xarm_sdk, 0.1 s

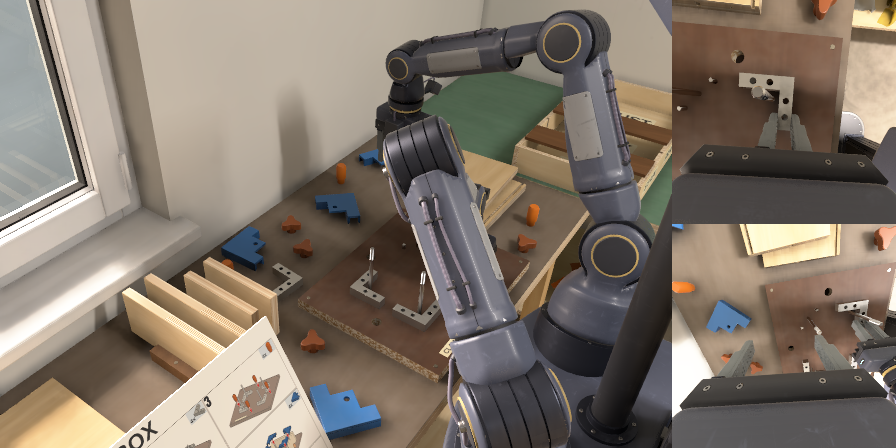R 523 -281 191, 0 0 -100, -100 7 0, 87. L 322 -231 40, 0 -34 -94, -100 1 0, 18. Base. Camera -63 738 908, 48 -64 -60, -80 -60 1
right.set_servo_cartesian([523.5, -281.2, 191.4, 180.0, -0.2, -94.1])
right.set_gripper_position(674)
left.set_servo_cartesian([322.1, -230.9, 40.0, -179.9, -19.9, -90.6])
left.set_gripper_position(135)
base.move(0.0, 0.0, 0.0)

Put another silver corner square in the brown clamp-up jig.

right.set_servo_cartesian([523.5, -281.2, 191.4, 180.0, -0.3, -94.1])
left.set_servo_cartesian([322.0, -231.4, 36.3, -179.9, -20.0, -90.6])
left.set_gripper_position(49)
